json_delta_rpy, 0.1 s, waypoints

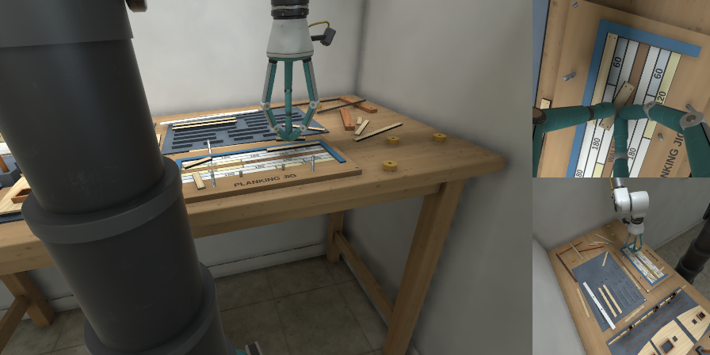R 238 -275 876, 7 -1 -100, -93 35 -6, 2, tips 0 -14 198, 4 2 199, -4 2 199. Base. Camera -240 -78 1070, 84 -25 -49, -32 -95 -6

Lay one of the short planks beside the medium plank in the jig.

{"arm": {"position": {"x": 3.8, "y": -45.3, "z": -7.3}, "rotation": {"roll": -0.2, "pitch": -1.3, "yaw": 14.1}, "grip": 0.04, "thumb": {"thumb_x": 0.0, "thumb_y": 10.4, "thumb_z": -3.4}, "index": {"index_x": -15.6, "index_y": -8.6, "index_z": -7.4}, "middle": {"middle_x": 15.4, "middle_y": -8.6, "middle_z": -7.5}}, "base": {"forward": 0.4, "left": 0.2, "turn_left": 0.0}}
